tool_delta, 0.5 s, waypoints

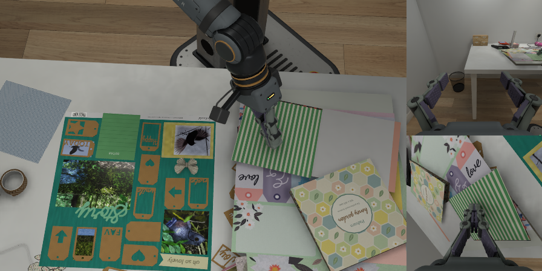R 122 956 501, 32 88 -34, -59 47 66, 0. L 669 864 908, -4 7 -100, -100 -1 4, 106. Camera 1004, -1 88 47, 100 1 0

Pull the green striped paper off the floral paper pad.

R501503505500501501500 L500500500500500500500
